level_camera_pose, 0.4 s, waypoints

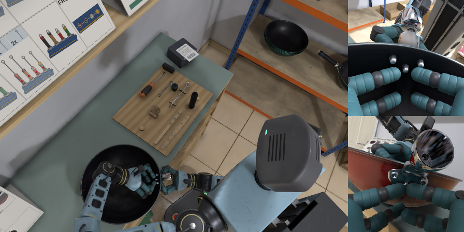R 16 1039 244, -98 -22 -4, 3 -29 96, 0, tips 19 -7 109, 19 8 109, -19 1 108, -19 -8 121. L 12 1039 232, 83 55 0, 14 -21 -97, 12, tips 19 14 109, 19 -14 109, -19 -14 109, -19 14 109. Base. Camera 1090, 8 88 46, 100 -9 0
R504760311402478496503471596000t500500500i500500500m500500500r500500500 L503760308583555500514479403012t500500500i500500500m500500500r500500500 B500500500

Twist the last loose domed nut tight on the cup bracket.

Rt500503498i500497498m500499499r500503499 L503760308583555500514479403006t500496500i500505500m500505500r500495500 B500501500
